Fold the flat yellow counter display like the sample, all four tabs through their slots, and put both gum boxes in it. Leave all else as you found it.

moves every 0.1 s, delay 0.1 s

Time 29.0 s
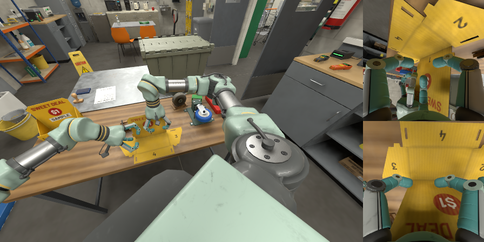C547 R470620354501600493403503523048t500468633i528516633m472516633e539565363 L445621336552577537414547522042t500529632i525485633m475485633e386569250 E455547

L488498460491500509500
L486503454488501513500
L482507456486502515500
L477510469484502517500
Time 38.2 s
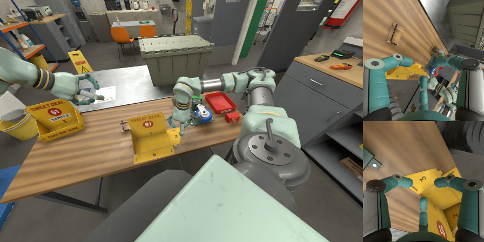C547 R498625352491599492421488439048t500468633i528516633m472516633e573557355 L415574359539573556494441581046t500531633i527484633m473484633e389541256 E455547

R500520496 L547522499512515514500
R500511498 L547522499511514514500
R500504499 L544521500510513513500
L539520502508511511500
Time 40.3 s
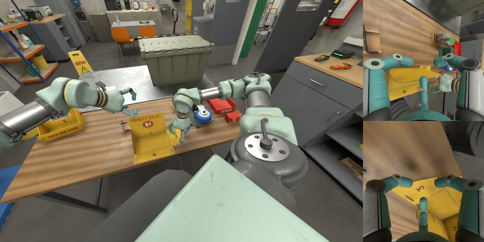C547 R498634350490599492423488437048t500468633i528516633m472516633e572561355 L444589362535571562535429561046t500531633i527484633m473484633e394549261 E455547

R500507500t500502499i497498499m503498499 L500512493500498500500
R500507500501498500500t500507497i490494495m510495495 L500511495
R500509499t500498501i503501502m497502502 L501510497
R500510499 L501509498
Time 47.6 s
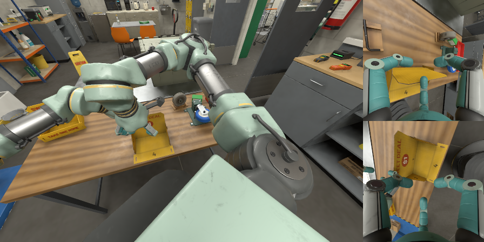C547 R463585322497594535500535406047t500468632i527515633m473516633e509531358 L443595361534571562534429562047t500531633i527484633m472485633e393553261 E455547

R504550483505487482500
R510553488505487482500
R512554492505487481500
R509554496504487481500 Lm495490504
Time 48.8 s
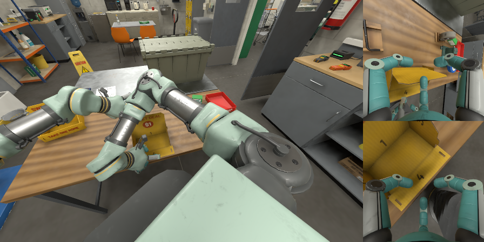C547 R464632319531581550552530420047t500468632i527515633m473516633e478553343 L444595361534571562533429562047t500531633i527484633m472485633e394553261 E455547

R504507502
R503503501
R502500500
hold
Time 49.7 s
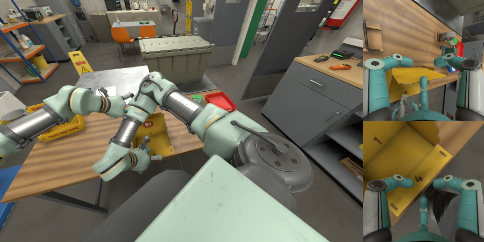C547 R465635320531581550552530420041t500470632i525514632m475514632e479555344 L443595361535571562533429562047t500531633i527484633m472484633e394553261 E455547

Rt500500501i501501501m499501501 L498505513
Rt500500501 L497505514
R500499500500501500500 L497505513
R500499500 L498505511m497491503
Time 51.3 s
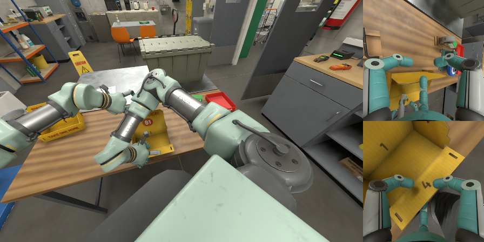C547 R463635326531581550551530420042t500471633i525515633m475515633e482554346 L442595366534571562533429562046t500531633i527484633m474485633e397553264 E455547

L505506487
L505506487
R500496500 L504506489m494489504
R500493502m500498499 L503506491
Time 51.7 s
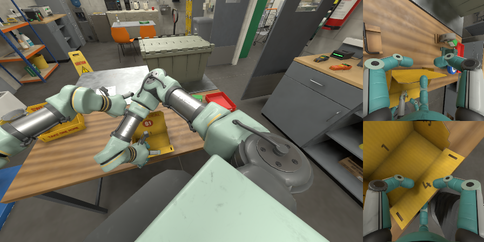C547 R463635326531581550552529420043t500471633i525515633m474516633e482554346 L443595363534570562533429562045t500531633i527484633m475486632e395553262 E455547

R500490503 Lm492488504
R499487505
R498486506m503496498 Lm492487504
R497486508 L502507498m492486505
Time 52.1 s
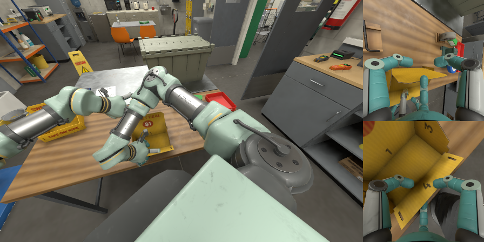C547 R463632328531581550552530420044t500471633i525515633m472517634e483551346 L444596361534570562533429562045t500531633i527484633m475487632e394553261 E455547

R497487510m504496497 L502509498m491486505
R497489511 L502510497
R497491511m504495497 L502511497m491485505
R497493511m504495497 L502512497m490484505
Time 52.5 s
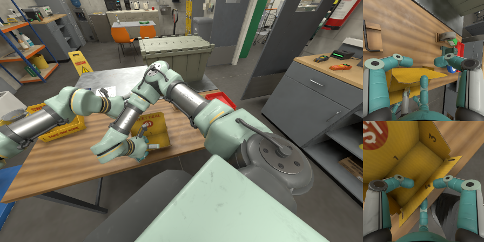C547 R462629331531581550552530420044t500471633i525515633m473516633e484548348 L444596361534570562533429562045t500531633i527484633m474487632e394553261 E455547

R497495511 L502512497m490483505
R497497512m504495498 L503511497m490482505
R498498512 L503511497m490481505
R498499512 Lm490480505
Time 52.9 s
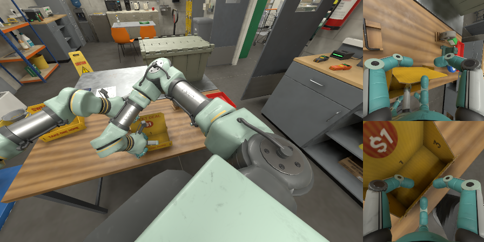C547 R461627335531581550552529420043t500471633i525515633m475517632e486546349 L444596361535570562533429562045t500531633i527484633m474488632e393554261 E455547

R498499513 Lm490479505
R498500512m503492498 Lm489479505
R499500511m504491499 L502511498m489478505
Lm488477505
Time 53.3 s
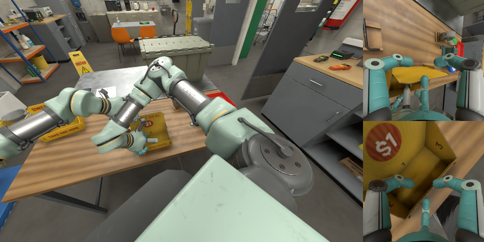C547 R460627337531581549552529420045t500471633i525515633m476522632e487546350 L444596361535570562533429562045t500531633i527484633m474488631e393554261 E455547

Rm503487499 Lm488476505
Rm503486499 Lm488475505
Rm503484498
Rm503483498 Lm487474505
R501500503t500498499i502501500m501483498 L502510498i498501499m498492503
R502500500m501482498 Lt500496498i493504497m505500499
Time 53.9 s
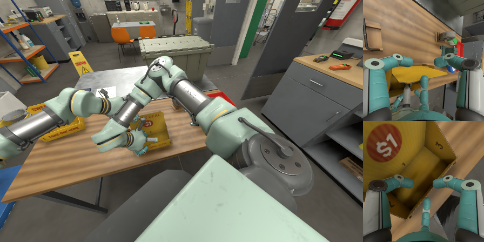C547 R460627338531581549552529420044t500471633i525515633m476521633e487546350 L444596361534570563533429562045t500531633i527484633m475487631e393554261 E455547

R501497493m500484498 L502506499t500492496i488507494m510503496
R501493485t500499500m499486497 L501499500t500490495i486508493m509502497
R500484480500500501500m499491498 L500489499t500502502i504497503m490491507
R500476479499499501500m498501500 L498479497i509495505m486488508
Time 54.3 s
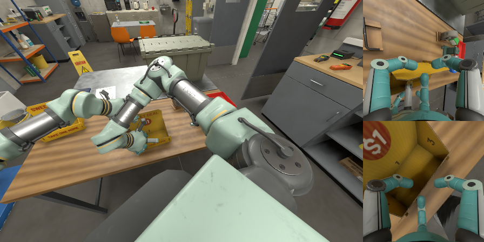C547 R460626336531581550552529420043t500469632i527516633m475506631e487545348 L444598360534571562533429562023t500524629i517490627m485494626e393554260 E455547

R500465485497497501500m497508502 L495470491m484488507
R502456496495494502500m498510502 L492466482m493495503
R507448509493491504500m499509501 L486465471m500501500
R512444521492488506500e555462522 L481466460m504503498
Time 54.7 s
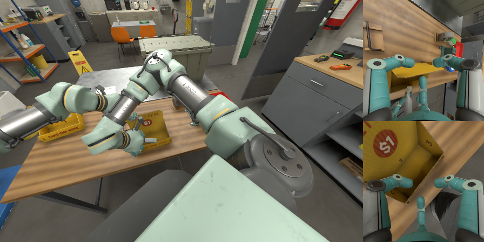C547 R460615331528583548555528421045t500469632i527516633m473512632e490535349 L442589357534571562534429562046t500529633i525486632m471482635e390547256 E455547

R517441529491486507500 L476469451
R520441533490484507500 L473472444m502502499
R521440535491484507500 L471475440
R522440535491483508500 L470478438
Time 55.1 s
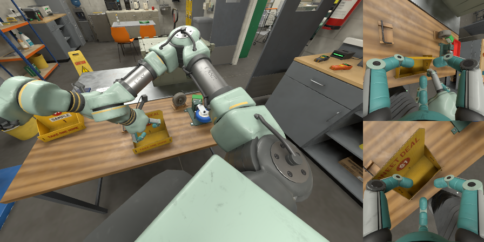C547 R464598339515589543563525427047t500469632i527516633m472515632e508525355 L435579344534570563534429562043t500530633i525485632m474485633e382542245 E455547

R524441534492483509500 L470481437
R527443534493483509500 L469484437
R533447533494483509500 L469488437
R539452533494483509500 L469491437
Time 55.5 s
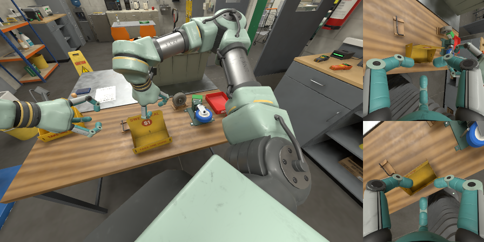C547 R473577352496594534575525439047t500469632i527516633m472515632e544517357 L423573321534570563534429562043t500530633i525485632m474485633e371540219 E455547

R546457532495482510500 L469494436
R551462531495482511500 L469496436e493502429
R556468528496482511500 L468498436e498504430
R560475525497482511500 L468499436
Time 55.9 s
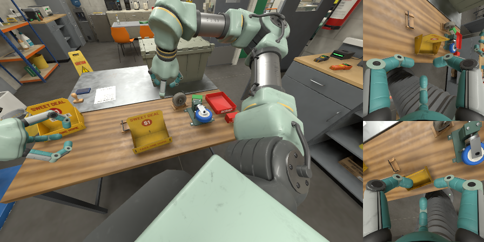C547 R485564362481595527582530452047t500469632i527516633m472515632e565521354 L414571303534570563534429562043t500530633i525485632m474485633e368541202 E455547

R563485521498482512500 L468503436
R564495516499482512500 L468507436
R564508509499482513500 L469511437
R563519503500482513500 L469514438
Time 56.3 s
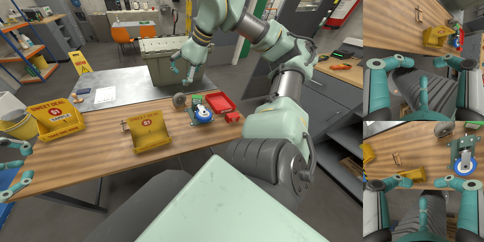C547 R505558370463591518585541468047t500469632i527516633m472515632e588535346 L403571282534570563534429562043t500530633i525485632m474485633e369543177 E455547

R561529497500483513500 L471515442
R559535493501484513500e538563456 L475514448
R553537491502485512500e531557456 L480511459
R547534492502487511500e523550459 L486508471
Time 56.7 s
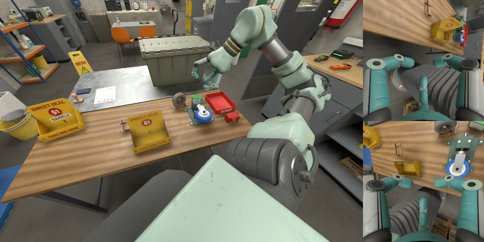C547 R527568369445583508582555486047t500469632i527516633m472515632e606562329 L392577261534570563534429562043t500529633i525485632m474485633e377548153 E455547

R537528493502490508500e516535467 L491504482
R527520495501493506500
R516512496501495503500
hold
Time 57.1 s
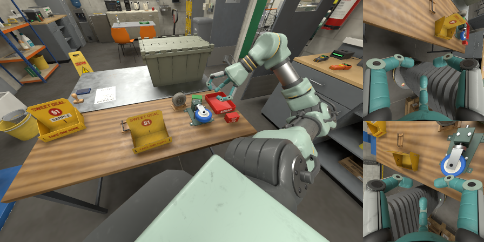C547 R538576367437577503577563496047t500469632i527516633m472515632e610571321 L388579255534570562534429562043t500529633i525485632m474485633e379548150 E455547

hold
R501499499500500500500
hold
hold
hold
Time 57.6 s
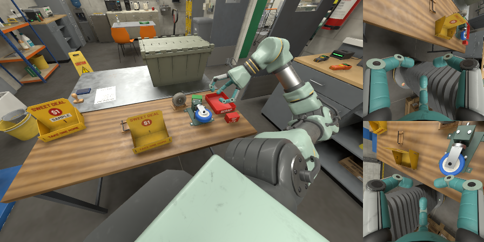C547 R540578367436577502577564498047t500469632i527516633m472515632e611572319 L389579255534571562534429562043t500529633i525485632m474485633e379548150 E455547

hold
hold
L500500500
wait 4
B498498501
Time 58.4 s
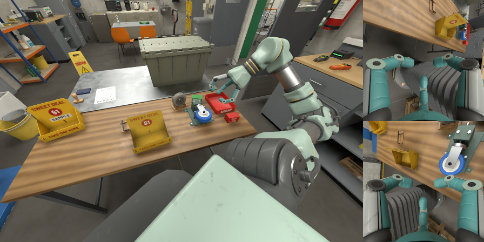C547 R540578367436577502577564498047t500469632i527516633m472515632e611572319 L388579256534571562534429562043t500529633i525485632m474485633e379548150 E455547

B494492504
B487483508
B479473513
R506500500 B472463517
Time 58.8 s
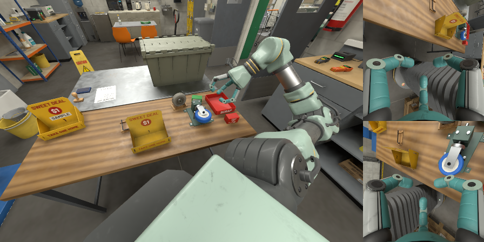C547 R541577367436577502577564498047t500469632i527516633m472515632e612572318 L389580255534570562533429562043t500529633i525485632m474485633e380548151 E455547

L507496500 B466455521
B462449524
B459446526
B458443528
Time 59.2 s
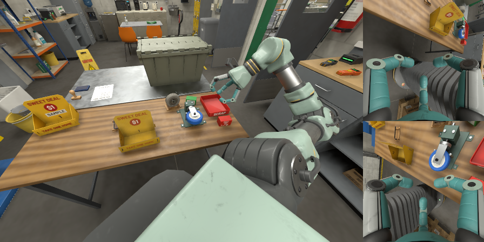C547 R540578367436577502577564498047t500469632i527516633m472515632e609572317 L389579255534570562534429562043t500529633i525485632m474485633e375548151 E455547

B457442528
B457443528
B459446526
B463450524
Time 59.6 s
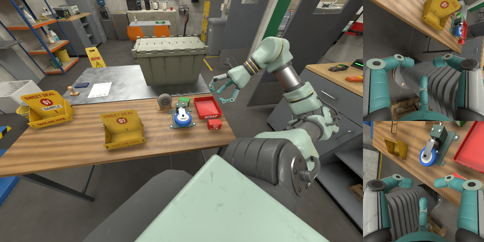C547 R540578367436577502577564498047t500469632i527516633m472515632e608572317 L388579255534571562534429562043t500529633i525485632m474485633e375548151 E455547

B467456521
B472463517
B479472513
B486482509
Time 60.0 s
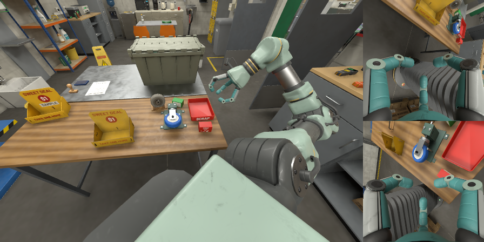C547 R539578367436576501576564498047t500469632i527516633m472515632e608572318 L388579255534571562534429562043t500529633i525485632m474485633e376548150 E455547

B494492504
hold
hold
hold
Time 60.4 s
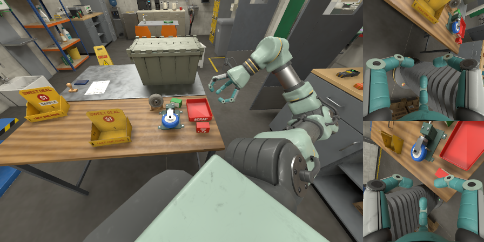C547 R539578367436577502577564498047t500469632i527516633m472515632e611572319 L388579255534571562534429562043t500529633i525485632m474485633e379548150 E455547

hold
hold
hold
hold
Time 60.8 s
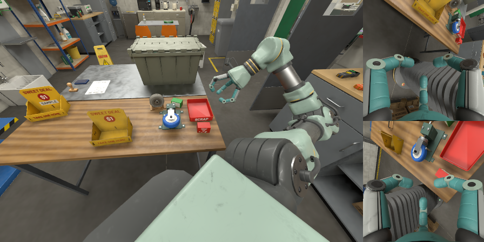C547 R540578367436577502577564498047t500469632i527516633m472515632e611572319 L389579255534571562534429562043t500529633i525485632m474485633e379548150 E455547

hold
hold
hold
hold
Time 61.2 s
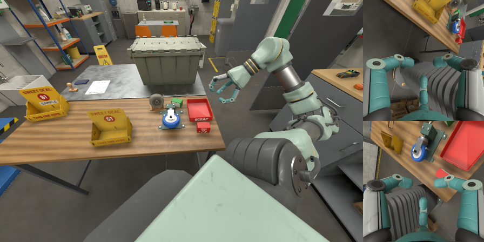C547 R540578367436577502577564498047t500469632i527516633m472515632e611572319 L389579255534571562534429562043t500529633i525485632m474485633e379548150 E455547

hold
R500504499t500497504i507504508m493504509
R499511499t500490513i509505512m492505513
R497524499500499500500t500488513i507504510
R496536499500498500500i506503506m495504506e501516490
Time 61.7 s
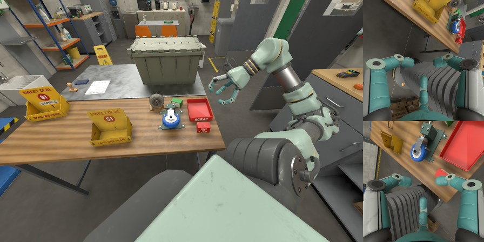C547 R539579367436577502577564498059t500465638i533519640m466519640e611572318 L389579255534571562534429562043t500529633i525485632m474485633e379548150 E455547

R494549499e500520488
R493557499500498500500i502501502e499523487
R492559499500498500500e499522487
R492556499t500499500e498520489
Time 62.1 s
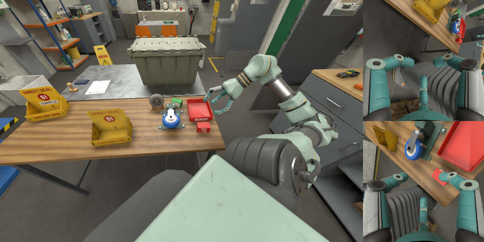C547 R538594367436577500577564499073t500456647i539522646m462523646e612578315 L389579255534571562534429562043t500529633i525485632m474485633e379548150 E455547

R493547499501499500500e497517492
R494537499e497514494
R496525499e497510497
R498517499500500500500
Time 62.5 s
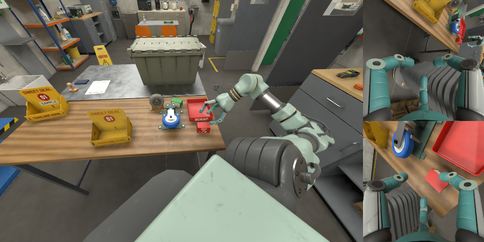C547 R535611367436577499577564501073t500455647i539522647m462523646e611584311 L389579255534571562534429562043t500529633i525485632m474485633e379548150 E455547

hold
R500503499
hold
hold
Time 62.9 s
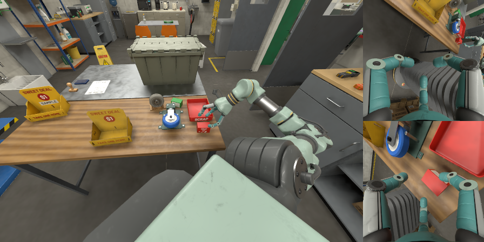C547 R534616367436577499577564501073t500455647i539522647m462523646e610586311 L389579255534571562534429562043t500529633i525485632m474485633e379548150 E455547

hold
R499500499
R498503499
R496508498
R495512498500501500500
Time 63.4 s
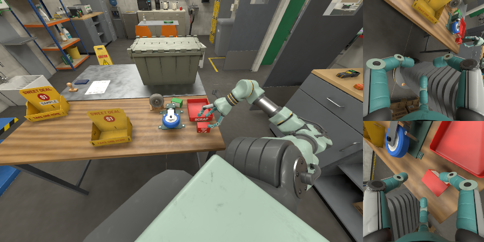C547 R534616367436577499577564501073t500455647i539522647m462523646e610586311 L389579255534571562534429562043t500529633i525485632m474485633e379548150 E455547

R495517497
R495519498e495512497
R496519498e495511497
R498516499
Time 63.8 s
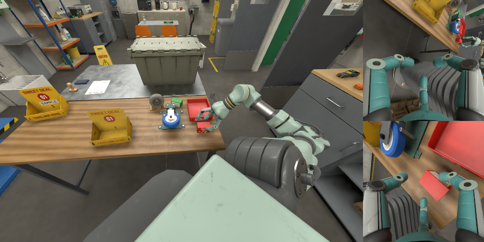C547 R532622367436577499577564500073t500455647i539522647m462523646e610588310 L389579255534571562534429562043t500529633i525485632m474485633e379548150 E455547

R499511499
R500508499
hold
hold
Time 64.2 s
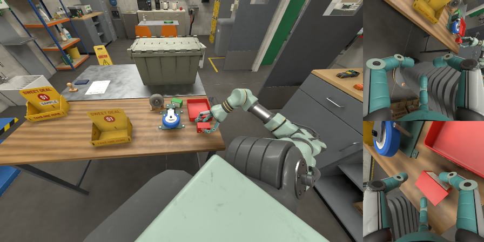C547 R531627366436577499577564500073t500455647i539522647m462523646e609591309 L389579255534571562534429562043t500529633i525485632m474485633e379548150 E455547

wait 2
Rt500505501i496498501m503498501
Ri497498501
Rt500506501i497498501m503498501
Rt500507500i496498500m503498501
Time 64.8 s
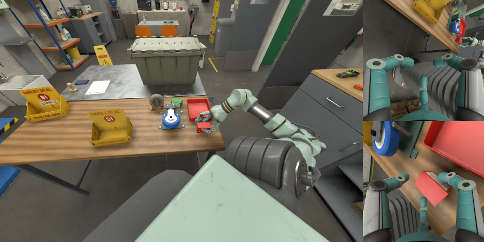C547 R531627367436577500577564500068t500459647i537521647m463522647e609591309 L389579255534571562534429562043t500529633i525485632m474485633e379548150 E455547

Rt500507500i496498500m503498501
Rt500507500i496498501m504497501
Rt500507499i496498500m504497500
Rt500507499i495497500m505497500
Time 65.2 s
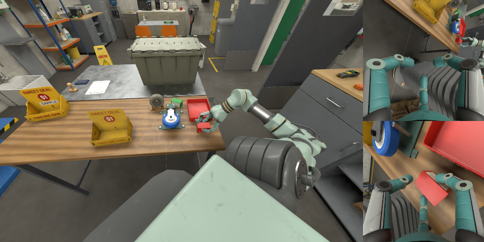C547 R531627366436577500577564500055t500468648i532519648m467519648e609591309 L389579255534571562534429562043t500529633i525485632m474485633e379548150 E455547

Rt500507500i495497500m505497500
Rt500506500i495497500m505497500
Ri495497500m505497500
Ri494497499m506497499
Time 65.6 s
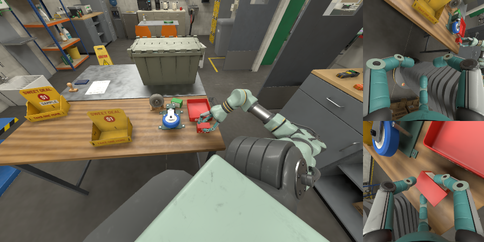C547 R531627366436577500577564500044t500476647i529516648m471516648e609591309 L389579255534571562534429562043t500529633i525485632m474485633e379548150 E455547

Rm506498499
Ri495499499
R501497499
R501494499m505499499
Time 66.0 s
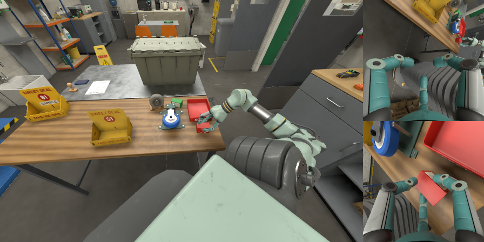C547 R531627366436577500577564500041t500477647i528515649m472515649e609591309 L389579255534571562534429562043t500529633i525485632m474485633e379548150 E455547

R500487499500501500500
R499478499500502500500
R498465498500503499500e502490507
R496453498499505498500e502486511
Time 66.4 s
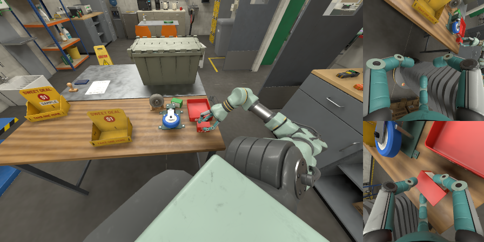C547 R531624366436577500577564499041t500477647i528515649m472515649e609590310 L389579255534571562534429562043t500529633i525485632m474485633e379548150 E455547

R494442498499507497500e501482516
R493435498499510496500e500476521
R492430497499511496500e498473525
R491428497499512496500e496469528
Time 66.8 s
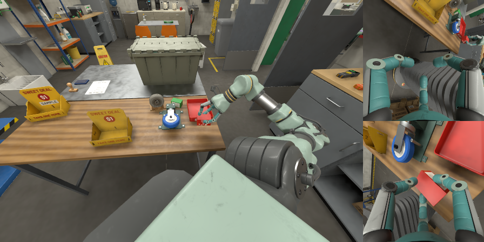C547 R529604366439579505579561492041t500477647i528515649m472515649e609582316 L389579255534571562534429562043t500529633i525485632m474485633e379548150 E455547

R489429496499513497500e492467531
R486432496499513497500e490462533
R479439495499513497500e485458536
R469447494499513497500
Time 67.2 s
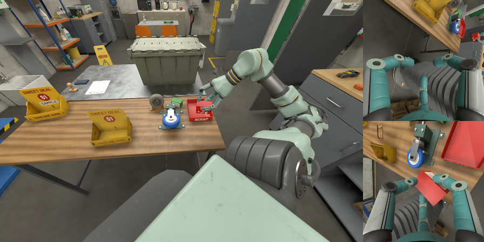C547 R526584366443581512579558481041t500477647i528515649m472515649e608573323 L389579255534571562534429562043t500529633i525485632m474485633e379548150 E455547

R457457493499514497500
R447467491499514498500
R439475489500514498500
R434481488500514499500
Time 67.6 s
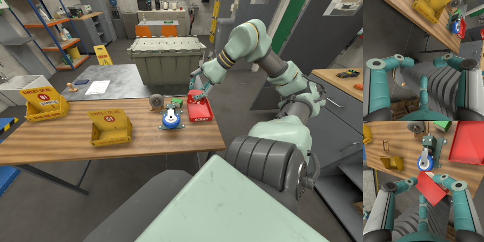C547 R514569364449584520577555468041t500477647i528515649m472515649e601556336 L389579255534571562534429562043t500529633i525485632m474485633e379548150 E455547

R431485488500514499500
R430488488500514500500
R430490488501513500500e432432524
R430491488501513500500e426438519
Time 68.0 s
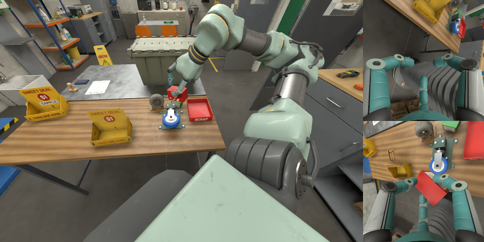C547 R489563361455585529572553455041t500477647i528515649m472515649e581526349 L389579255534571562534429562043t500529633i525485632m474485633e380548150 E455547

R430492488501513501500
R431494489501514501500
R432500488501513501500
R435508489502513501500
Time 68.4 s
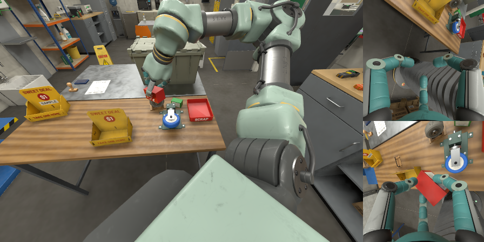C547 R468561358460584535565553446041t500477647i528515649m472515649e561512352 L389579255534571562534429562043t500529633i525485632m474485633e380548150 E455547

R437518489502513501500
R440527490502514502500
R442534491502514502500e418504495
R444539491502513502500e420511492
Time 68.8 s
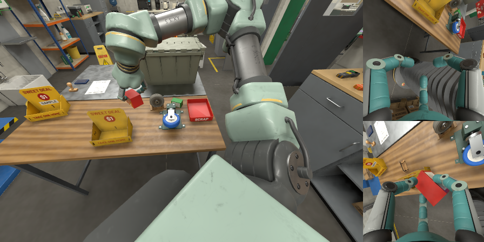C547 R447566355465584543556555438041t500477647i528515649m472515649e533506353 L389579255534571562534429562043t500529633i525485632m474485633e380548150 E455547

R446542491503513502500
R447543491503512503500
R449544492503512503500
R450544492503512503500
